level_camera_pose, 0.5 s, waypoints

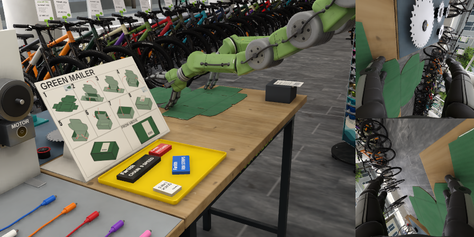R 116 431 1861, -49 65 58, 30 75 -59, 126, tips 18 -74 147, 18 72 147, -18 74 147, -18 -74 147. L -89 427 1547, -63 57 52, -52 -81 26, 126, tips 18 74 147, 18 -71 148, -18 -73 147, -18 74 147. Base. Camera 1341, -1 34 94, 100 4 0
R529608715451565558530575441126t500500500i500500500m500500500r500500500 L478607637437557552448419526126t500500500i500500500m500500500r500500500 B500500500

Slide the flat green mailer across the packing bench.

R529609710454572551536568436126i500505498 L479609630445569547438428531126i500492497m500497499
